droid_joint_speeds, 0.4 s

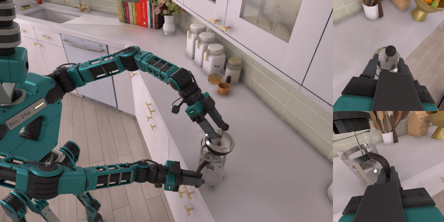R joints 84 -10 -119 47 -3 -31 118, 695 147 95, 88 43 -21, 44 -90 -1, 14. L joints 109 34 -102 63 86 -55 28, 712 238 268, 70 -8 -71, -11 -99 0, 56. Torso joints 242. Camera 819 -361 814, -35 70 -62, 90 44 0

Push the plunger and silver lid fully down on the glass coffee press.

[0.00, 0.00, 0.00, 0.00, 0.00, 0.00, 0.00, 0.99, -0.01, -0.15, 0.08, -0.32, 0.10, -0.07, -0.21, 0.40, 0.000]
